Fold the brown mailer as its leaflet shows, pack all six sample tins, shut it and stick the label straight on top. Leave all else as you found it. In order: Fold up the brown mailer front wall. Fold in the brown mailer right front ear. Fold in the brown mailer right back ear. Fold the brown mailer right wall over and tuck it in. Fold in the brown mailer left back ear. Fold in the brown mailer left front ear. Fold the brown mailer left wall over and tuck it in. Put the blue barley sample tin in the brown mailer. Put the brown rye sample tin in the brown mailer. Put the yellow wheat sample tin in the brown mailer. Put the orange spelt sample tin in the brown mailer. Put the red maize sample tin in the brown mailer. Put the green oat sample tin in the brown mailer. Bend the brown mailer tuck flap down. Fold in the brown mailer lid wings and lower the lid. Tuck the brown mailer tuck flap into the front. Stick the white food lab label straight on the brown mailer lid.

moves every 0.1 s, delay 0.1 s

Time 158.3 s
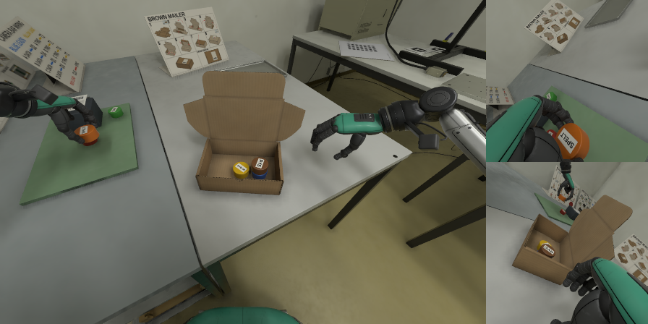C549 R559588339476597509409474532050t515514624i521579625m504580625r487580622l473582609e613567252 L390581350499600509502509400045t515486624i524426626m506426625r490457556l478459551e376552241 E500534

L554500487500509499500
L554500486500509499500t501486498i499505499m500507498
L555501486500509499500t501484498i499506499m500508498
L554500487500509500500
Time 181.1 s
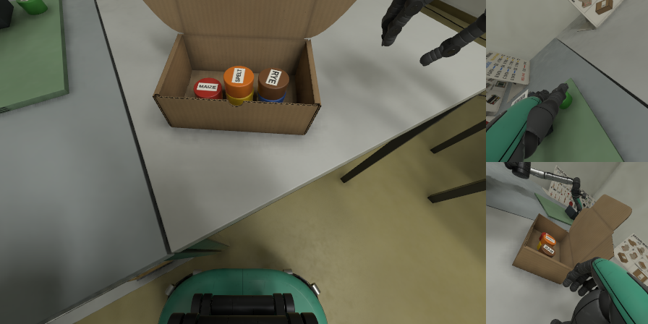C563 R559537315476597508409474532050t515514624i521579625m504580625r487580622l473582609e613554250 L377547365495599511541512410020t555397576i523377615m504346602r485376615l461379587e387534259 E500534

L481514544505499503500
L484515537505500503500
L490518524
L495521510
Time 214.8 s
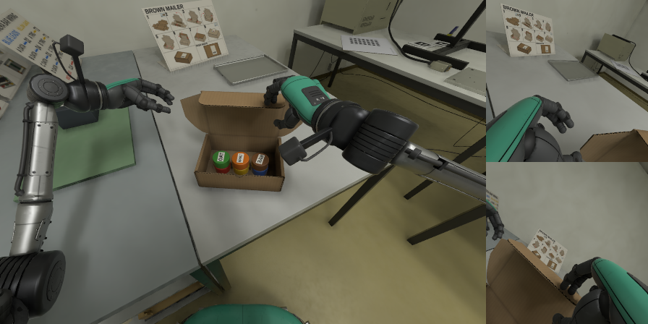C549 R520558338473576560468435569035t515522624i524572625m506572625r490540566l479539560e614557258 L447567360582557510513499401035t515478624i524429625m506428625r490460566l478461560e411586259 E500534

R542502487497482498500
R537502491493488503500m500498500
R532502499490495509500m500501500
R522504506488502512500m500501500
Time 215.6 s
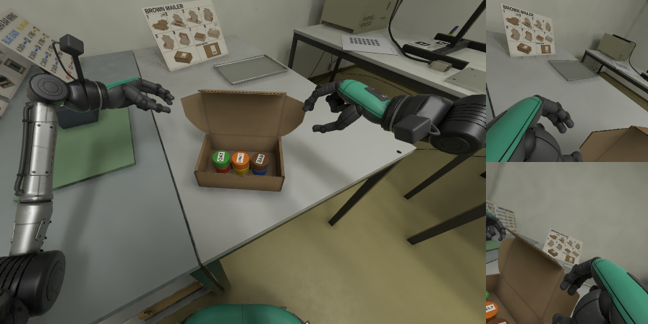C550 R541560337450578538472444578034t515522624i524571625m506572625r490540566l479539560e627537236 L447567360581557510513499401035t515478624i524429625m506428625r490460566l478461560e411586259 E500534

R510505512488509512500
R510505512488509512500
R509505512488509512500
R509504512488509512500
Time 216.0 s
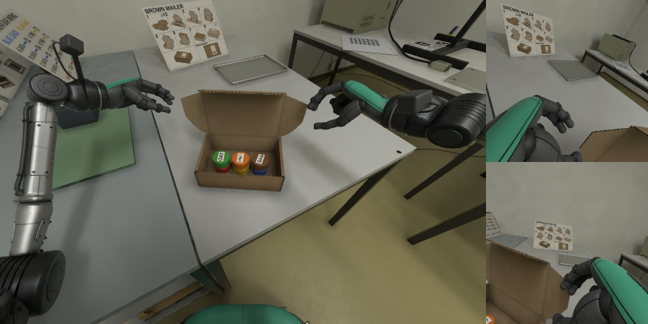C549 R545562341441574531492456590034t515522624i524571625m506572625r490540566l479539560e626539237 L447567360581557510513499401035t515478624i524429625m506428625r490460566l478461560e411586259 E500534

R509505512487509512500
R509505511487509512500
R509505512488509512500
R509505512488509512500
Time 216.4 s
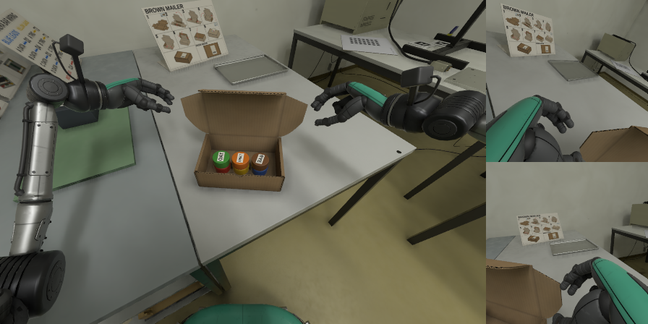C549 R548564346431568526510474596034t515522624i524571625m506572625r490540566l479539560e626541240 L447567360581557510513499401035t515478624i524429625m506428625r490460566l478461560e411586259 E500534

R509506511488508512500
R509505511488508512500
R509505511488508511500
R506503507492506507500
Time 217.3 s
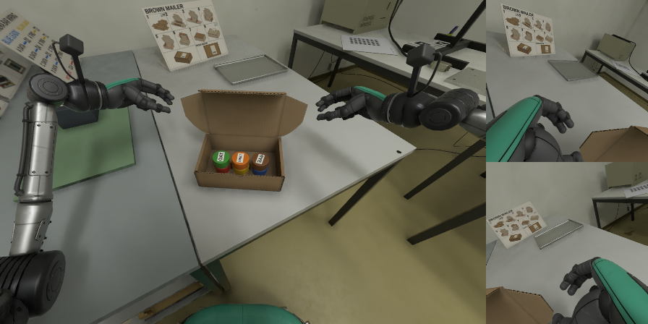C549 R553567352421557523528500596034t515522624i524571625m506572625r490540566l479539560e624544243 L447567360581557510513499401035t515478624i524429625m506428625r490460566l478461560e411586259 E500534

R499499500
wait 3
Le494497498
Le482491495
Le472485492
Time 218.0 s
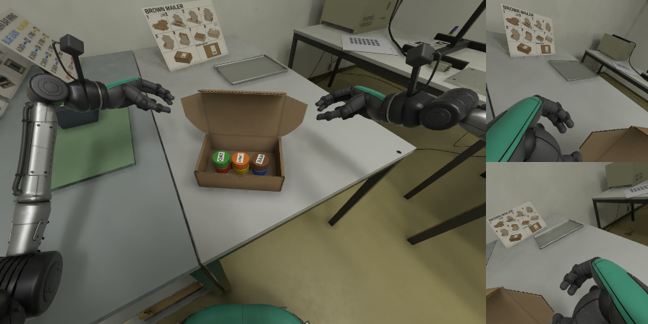C549 R552567352421557523528500596034t515522624i524571625m506572625r490540566l479539560e624544243 L447567360581557510513499401035t515478624i524429625m506428625r490460566l478461560e410585258 E500534

Le470481492
Le471479492
Le473478493
Le478480495
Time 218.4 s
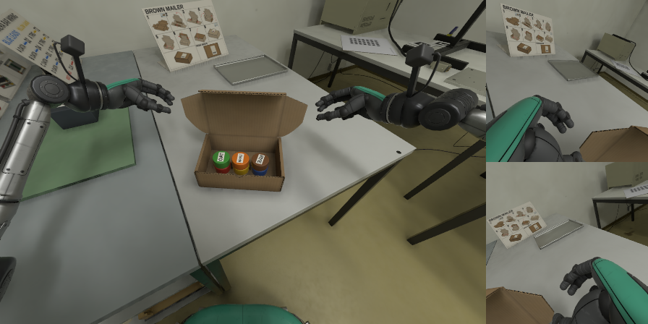C549 R552567352421557523528500596034t515522624i524571625m506572625r490540566l479539560e624544244 L447568360581557510513499401035t515478624i524429625m506428625r490460566l478461560e399578255 E500534

hold
hold
hold
R483500502501500500500 L517500500501499500500
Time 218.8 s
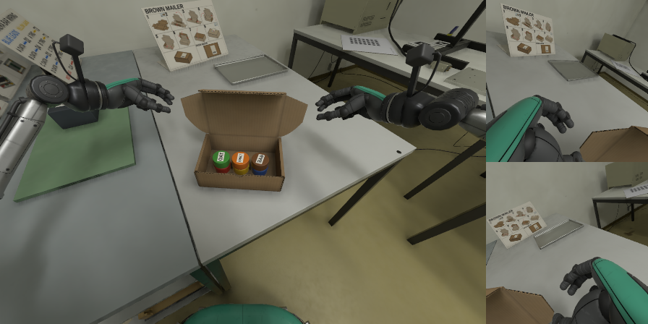C549 R552567352421557523528500596034t515522624i524571625m506572625r490540566l479539560e624544243 L447567360581557510513499401035t515478624i524429625m506428625r490460566l478461560e393573254 E500534

R467500504502500500500 L534500500503499500500
R462500506502500500500e489513522 L539500501
R470499506e489510520 L532499502
R482499504e493506512 L518498502
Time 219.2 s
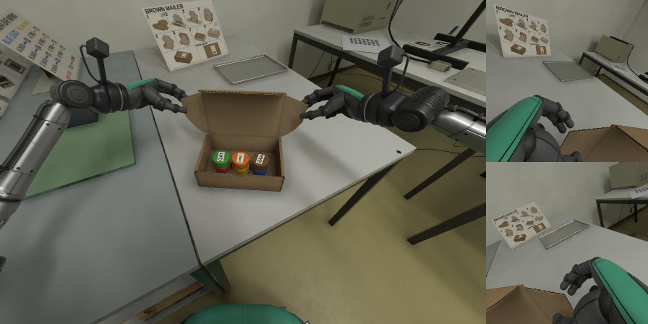C550 R540567354421556524528498596034t515522624i524571625m506572625r490540566l479539560e621548249 L459567360581557512514502401035t515478624i524429625m506428625r490460566l478461560e396575256 E500534

L506499500
hold
R500499499
Rt500502500i500498500m500497500 Lt500496500i500502500m500503500
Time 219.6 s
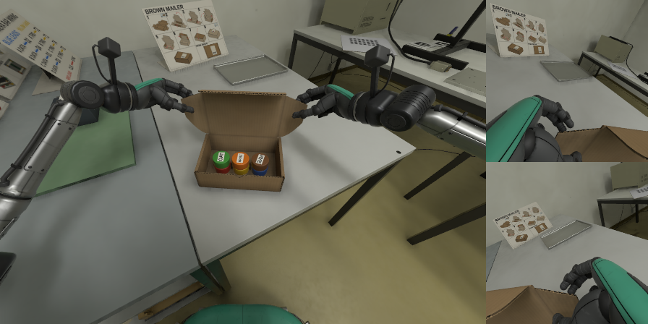C549 R537567355421556524528498596034t515522624i524571625m506572625r490540566l479539560e620549253 L462567361581557512514502401035t515478624i524429625m506428625r490460566l478461560e398576258 E500534

Rt500504500i500496500m500495500 Lt500494500i500504500m500505500
Ri500496500 Lm500505500
Rt500503500i500496500m500495500 Lt500495500i500504500m500505500
R500500500t500503500i500495500m500495500 Lt500496500i500504500m500505500
Rt500503500m500495500 Lt500496500i500504500m500505500
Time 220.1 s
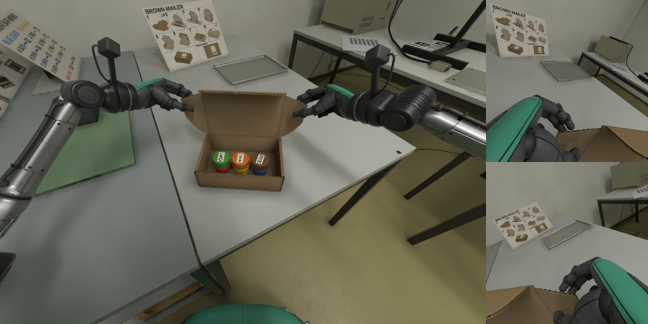C549 R537567355421556524528498596026t515526624i524567625m506567625r490540566l479539560e620549252 L462567361581557512514502401024t515472624i524433625m506433626r490460566l478461560e398576258 E500534

Rt500503500i500495500m500495500 Lt500496500i500504500m500505500
Rt500503500i500495500m500495500 Lt499496500i500504500m500505500
Rt500503500i500495500m500495500 Lt499496500i500504500m500506500
Rt500504500i500495500m500495500 Lt500496500i500504500m500506500
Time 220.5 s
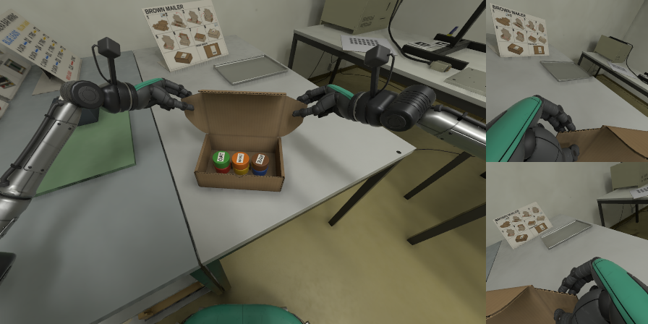C549 R537567355421556524528498596017t515529624i524561625m506560625r490540566l479539560e620549252 L462568361581557512514502401014t515468624i524437625m506440626r490460566l478461560e398576258 E500534

Ri500495500m500495500 Lt500495500i500505500m500506500
Rt500504500i500495500m500495500 Lt500495500i500505500m500506500
Rt499504500i500495500m500495500 Lt500495500i500505500
Rt499504500i500495500m500500499 Lt500500499i500505500m500501499
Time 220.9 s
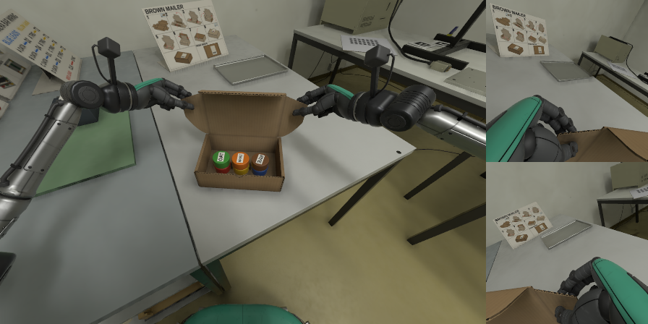C549 R537567355421556524528498596007t516533624i524555626m506555626r490540566l479539560e620549252 L462568361581557512514502401003t515463625i524443625m506446626r490460566l478461560e398576258 E500534

Rt500504501m500501500 Li500505500
Rt500504501 L501500500t501489497i499503499m500507497
Rt500501500 Lt503472489i497509495m499515493r500500497l501499498
Rt502516493i497491496m499492496r500500499l500500499 Lt506459479i496516491m498521488
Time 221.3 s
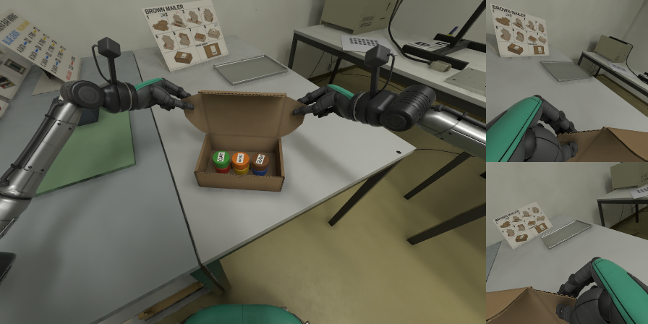C549 R537567355421556524528498596001t515537625i524552626m506554626r490540566l479539560e620549252 L462568361581557512514502401001t515463624i524448625m506446626r490460566l478461560e398576258 E500534

Rt504530484i495482492m499485491r500500497l500500497 Lt506458475i496518490m496523486r500500497l501499497
Rt506540475i493477487m498480487l501500497 Lm495523485r500500497l501500497
Rt506538477i494477488m499481488r500500497 Li499519490r500500497
Rr500500497l501501497 Lr500500497l500500498
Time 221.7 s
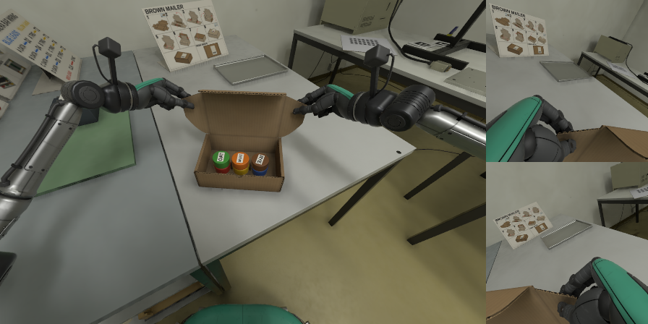C549 R537567355421556524528498596000t514540623i522551626m505552624r490540564l479539557e619549253 L462567361581557512513502401000t514459624i522448624m507447626r490460563l479460557e398576258 E500534

R500499499500501500500 L499500499500499500500r500500497l500500498
R499500496500508500500r500500497 L500500496500492500500
R498500493500515500500r500500497l500500498 L500500492500485500500r500499497l500499498
R497499491500519500500 L502500489499482500500
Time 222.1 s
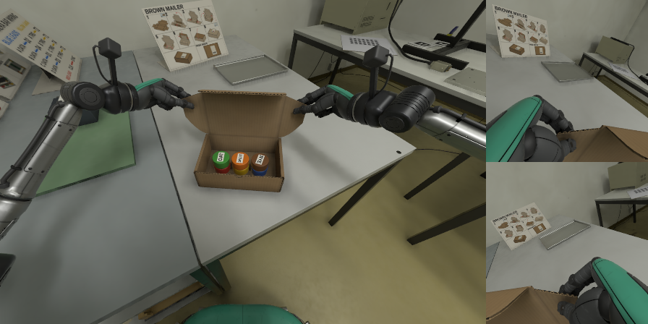C549 R537567355422556528532498595000t515540623i524551626m506553624r490540561l479540555e619550252 L462567360581557516518502402000t514459624i522448624m507447626r490460559l479460554e398576256 E500534

R495499491500519500500 L503501489499481500500
R493499491500519500500r499501498l500501498 L505501489499481500500i497518490m497524484r499499499l500499498
R490500490500519501500 L507500488499481499500
R488499489500519501500e484517518 L510500487499481499500e515514500
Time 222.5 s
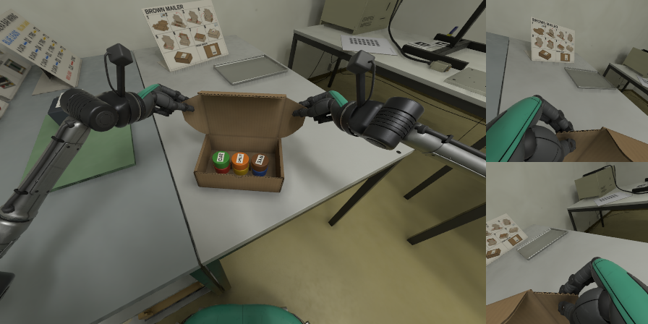C549 R536567352433557547557498582000t514541623i524550625m506554625r490540558l479540553e617555253 L463568357574557537544502410000t514458624i522448624m507446626r490459557l478459552e398580252 E500534

R485499489500519500500e479517523 L513500488499481500500t507461476i496517491m497525483r500499499
R482499491500518500500t507536479m498479487r500502499l500501499 L516500489499482500500
R480499493500518501500 L519500490499482499500
R478500494499518501500t507535479i493476487 L520501492499482499500i497521489m498523485r500499499
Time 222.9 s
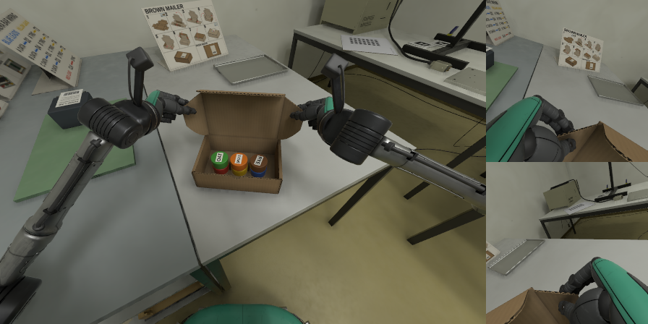C549 R534567349449556565578498563000t514541623i524551626m506554625r490541557l478541551e610562261 L465567353560557556567501426000t515458624i521447625m506448625r490458556l478458551e405586252 E500534

R477499496499517500500 L522501494499484500500
R482499498500510500500 L518501496499491500500
Rt505537478i492473485m499483490
L509501498
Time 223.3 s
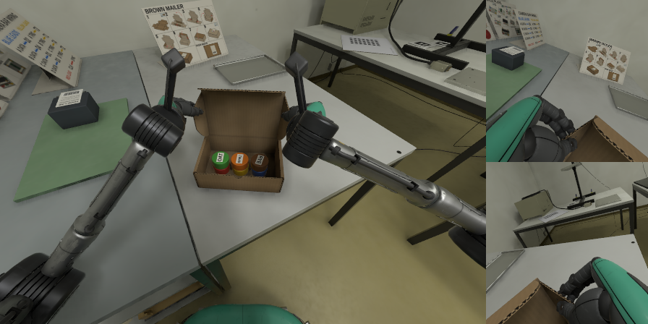C550 R529567347466556575591499542000t517540623i524553626m506551624r490543556l478542551e596568271 L469567351545557569584501445000t516459624i523446625m506447625r490457556l478458551e417590257 E500534

hold
Rt503536480i493475488m499485491 Lt503463479i496520490m498522487
Rt501519492i497487495m500492496 Lt501480492i498510496m499511495
Rt499500500i499500500m499500500 Lt500501500i501500500m500501500
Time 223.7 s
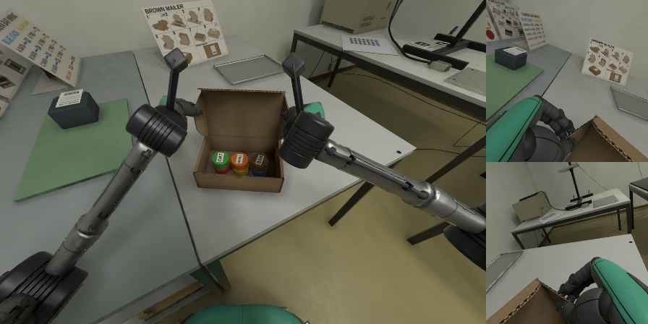C549 R529567347467556576591499541000t517540623i524554627m506551624r490543556l478542551e595568271 L469567351544557569584501446000t516459624i522445625m506447625r490457556l478458551e417590257 E500534

Rt500499500i500501500m500501500 Li501499500m500499500
Rt499499500i499501500m500502500 Lt500502500i500499500m501498500
Rt500498499i500500499m500502499 Li500500499m500498499
Rt499497499i499501499m499503499 Lt499503500i500499499m500497499
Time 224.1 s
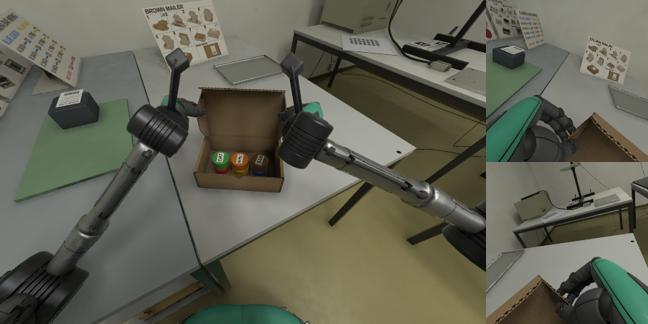C549 R528567347465556575591500542003t517538624i525558628m506554625r490543556l478542551e595568271 L470567351545557569583500445003t517461624i523441626m506445626r490457556l478458551e417590257 E500534

Rt499491500i499508498m500510500r500498503l500499501 L503501500t498510500i500493499m500490499r500501502l500501501
Rt499486501i499514497m500515501r500498506l501498505 Lt498515500i500486499m500485499r500502506l501502505
Rt499483501i499518496m501520501r500498506l500498504 Lt499518500i500479499m500482500r500501504l500501504
Ri499517496m501518500r500500503l501498506 Li500481499r500501507l500501503
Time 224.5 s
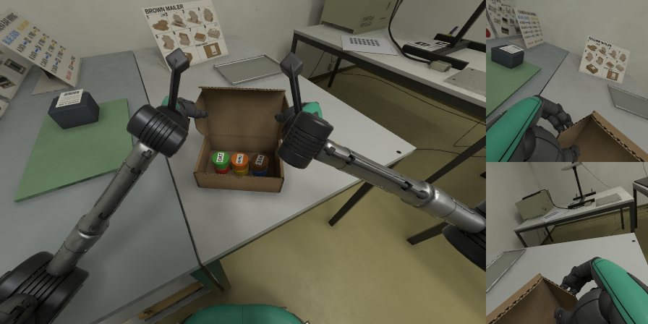C549 R527567347464556575590500543025t516528624i524569625m505566625r490541560l478540554e595568271 L471567351546557568583500444025t515472624i524430625m506433625r490459559l478460554e417590257 E500534

Ri500508499m501514499r500500502 Lt500507500i500489500m500493501l501502503
Ri500499502r500500502l501499504 L501500500500500500500i500502501m500497500r500501505l501502503
Rm501501500r500499503 Li500507501r500500502
Ri500495502m500495501r500500502 Li500507501m501500500r500500501
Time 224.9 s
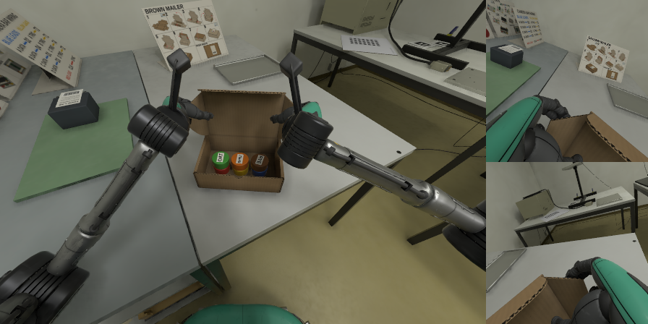C549 R527567347464556574590500544048t515518624i523580624m506583624r490540563l479539559e595568271 L471567351546557568583500444047t515482624i524419625m506421626r490460565l479462557e418590257 E500534

Rm500493501r500500502 Li500504500m501502500r500500501l500499501
Ri501497500
Ri501497500m500496500 Lm500503500
Ri500499500m500497500 Ll500500501
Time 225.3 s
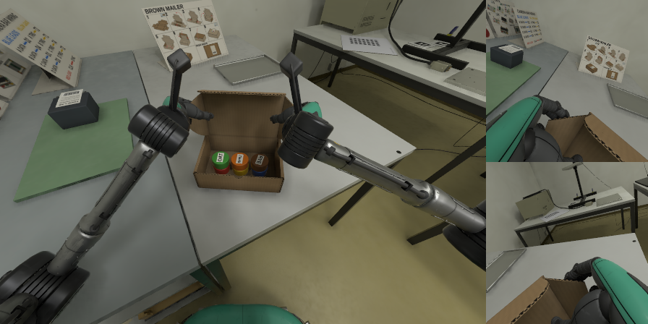C549 R527567347464556574590500544044t515518624i524576625m507578625r490540566l479539559e595568271 L471568351546557568583500444044t515482624i524424625m507422626r490460566l479461559e418590258 E500534

R504498502498496499500 L496498502498504501500m500503499
R509496504495490497500m500497500 L490496506496511503500
R514495504494485496500m500499500e527483487 L485495507495516504500
R515496502495483497500e532481481 L483495505496517504500m499500500
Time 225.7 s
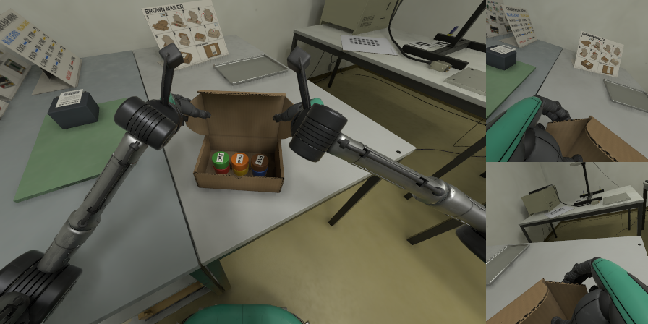C549 R529567348459561568586499552042t515518624i524575626m506575625r490540566l479539559e598567270 L469567352551561561577500436042t515482624i524424625m507425625r490460566l478461559e415589258 E500534

R516497499497482499500m500501500 L482496501498518502500
R517498496499482500500m500501500 L482498498499518501500m500499501
R517499496500482500500 L483500499500518500500e473488486
R515500499500481500500 L485500502500518500500
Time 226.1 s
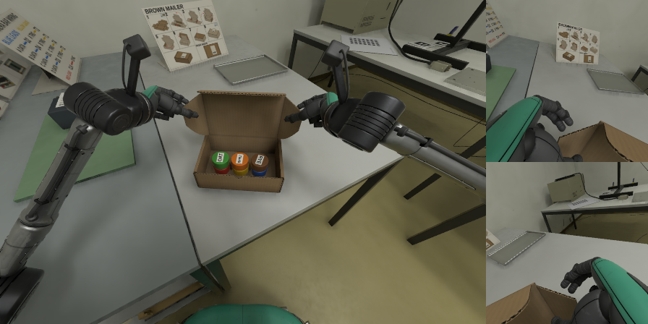C549 R535566347445564554570500572042t515518624i524575626m507575625r490540566l479539559e611559260 L462566352563565544557500418043t515482624i524424625m506424625r490460566l478461559e404584254 E500534

R514500503499481500500 L486499505500518499500
R514500506499481500500 L487499507500518499500
R514499507500482500500 L488499509500519499500
R513499507500482501500 L489499509500519500500
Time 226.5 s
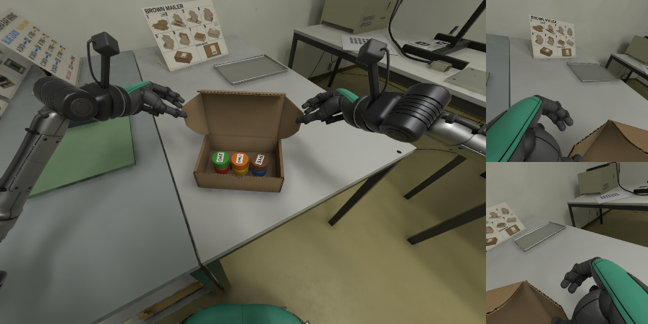C550 R540566348433564536547500588043t515518624i524575626m507576625r490540566l479539559e620551250 L457566354572564526534500406043t515482624i524424625m507424626r490460566l478461559e396579252 E500534

R511500508500482501500 L491500510501518500500
R507500511500482500500 L495500511501518500500
R503500513500482500500 L500500512500518500500
R499500514500481500500 L504500513500518500500
